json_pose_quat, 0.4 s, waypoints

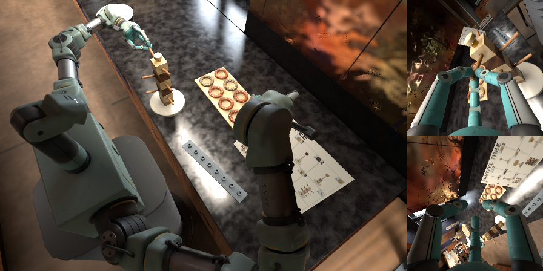R 520 -165 1428, 68 37 -64, -73 23 -64, 33, tips 0 -25 146, 21 12 147, -21 13 147. L 422 497 1201, 30 -93 -22, -92 -21 -33, 5, tips 0 9 145, 11 -7 146, -9 -6 146. Base. Camera 174 -362 1888, 27 42 -87, 84 -54 1
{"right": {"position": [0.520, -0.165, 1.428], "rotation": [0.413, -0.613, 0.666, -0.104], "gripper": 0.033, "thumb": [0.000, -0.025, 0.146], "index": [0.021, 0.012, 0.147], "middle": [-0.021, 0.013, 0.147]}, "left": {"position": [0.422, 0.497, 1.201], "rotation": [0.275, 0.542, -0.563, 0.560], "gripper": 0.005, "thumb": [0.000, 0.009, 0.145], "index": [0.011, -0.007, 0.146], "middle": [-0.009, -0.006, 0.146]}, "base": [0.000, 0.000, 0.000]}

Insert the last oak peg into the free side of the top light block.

{"right": {"middle": [-0.022, 0.012, 0.146]}, "left": {"position": [0.422, 0.487, 1.198], "gripper": 0.000, "thumb": [0.000, 0.006, 0.143], "index": [0.000, -0.003, 0.141], "middle": [0.001, -0.004, 0.141]}}
